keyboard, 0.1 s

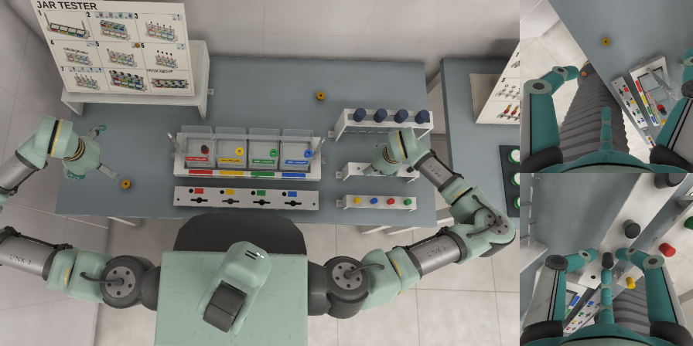R 379 1171 308, -1 100 0, -3 0 -100, 32, tips 0 -24 147, 21 12 147, -21 12 146. L -426 982 261, 0 100 0, 3 0 100, 124, tips 0 106 132, 45 -26 147, -45 -26 147. Base. Camera 1283, 0 97 24, 100 0 0

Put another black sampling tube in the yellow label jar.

R> x10
